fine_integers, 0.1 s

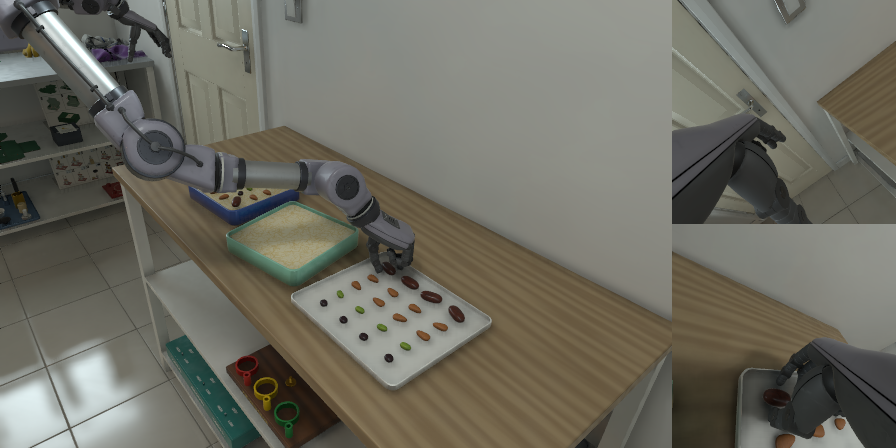R 530 -596 19, 1 0 -100, 84 -54 1, 17, tips 15 24 124, 22 68 125, 5 43 75, -11 40 66, -27 38 59. L 454 443 251, 0 0 -100, -100 0 0, 96, tips 15 12 123, 26 -105 124, 5 -106 125, -16 -106 122, -40 -102 103. Base. Camera -67 -1195 613, 52 68 -51, 80 -60 1
52987,-59639,1855,27545,15012,65,1681,1467,2399,12416,2237,6818,12535,500,4342,7452,-1130,4007,6612,-2704,3758,5927,45382,44299,25061,-22197,22229,-7,9600,1501,1197,12309,2592,-10543,12444,500,-10619,12530,-1611,-10632,12169,-3972,-10202,10319,0,0,0

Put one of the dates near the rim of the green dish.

52831,-59535,1482,27556,14995,43,1610,1478,2467,12415,2266,6814,12546,500,4342,7402,-1110,4041,6578,-2687,3759,5858,45386,44303,25069,-22200,22236,-8,9600,1500,1194,12310,2592,-10540,12445,500,-10616,12531,-1611,-10632,12169,-3972,-10201,10319,5,-4,2
